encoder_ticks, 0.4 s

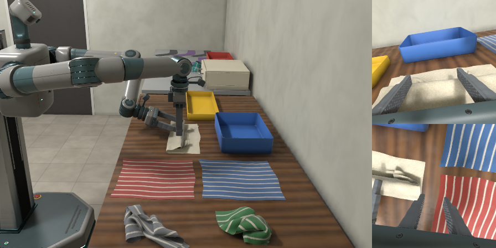R joints 107 31 -109 61 -73 88 28, 760 -309 128, 0 0 -100, -1 -100 0, 45. L joints 92 3 -117 96 -164 84 116, 766 -74 50, 95 -1 -32, -2 -100 0, 109. Torso joints 577. Base. Camera 753 -1606 676, 2 93 -37, 100 -2 2
3262,2403,809,2745,1218,3047,2365,45,3091,2081,717,3140,186,2998,3372,109,577,0,0,2048

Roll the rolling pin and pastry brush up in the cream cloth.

3262,2403,809,2744,1218,3047,2365,45,3085,2080,714,3136,181,2997,3374,109,577,0,0,2048
